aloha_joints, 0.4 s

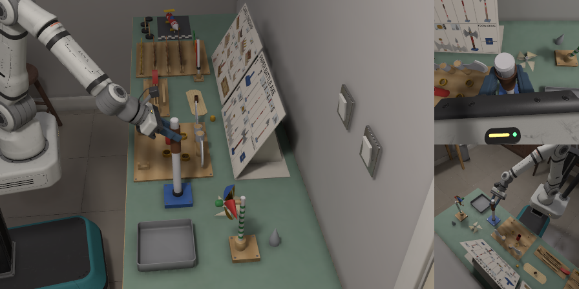R joints 45 12 118 -104 -32 -104, 534 -305 250, 77 -3 -64, -3 -100 0, 31. Torso joints 397. Base. Camera 309 -1521 1167, 22 76 -61, 96 -27 1
[0.779, 0.205, 2.064, -1.816, -0.564, -1.818, 0.28, 0.397, 0.000, 0.000, 0.000]

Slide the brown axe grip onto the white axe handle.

[0.779, 0.378, 2.153, -1.392, -0.554, -2.317, 0.26, 0.397, 0.000, 0.000, 0.000]
